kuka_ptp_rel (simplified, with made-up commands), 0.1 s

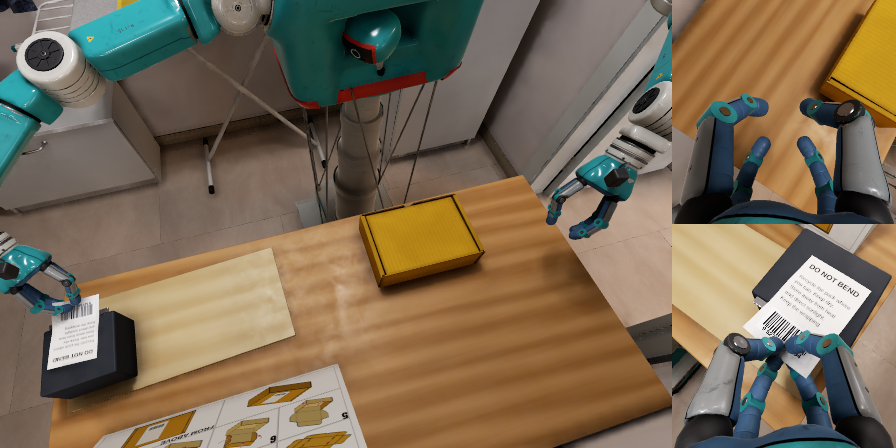R joints 16 85 -33 43 -34 70 -138, 399 -706 89, 56 40 -73, 1 -88 -48, 4, tips 0 -10 120, 11 0 120, 0 7 124, -7 0 122. L joints 80 63 -82 96 -75 41 -63, 553 175 160, 30 -53 -79, -35 -83 43, 44, tips 0 29 123, 28 0 123, 0 -29 123, -28 0 123. Torso joints 481. Base. Camera 723 -302 708, -47 14 -87, 30 95 -1

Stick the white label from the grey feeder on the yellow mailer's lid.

R: PTP_REL {A1 -0.60, A2 0.84, A3 0.17, A4 0.82, A5 0.09, A6 -0.08, A7 0.15}
R: GRIP(0.0)
L: PTP_REL {A1 0.01, A2 0.17, A3 -0.01, A4 0.25, A5 -0.08, A6 -0.07, A7 0.12}
L: GRIP(44.4)
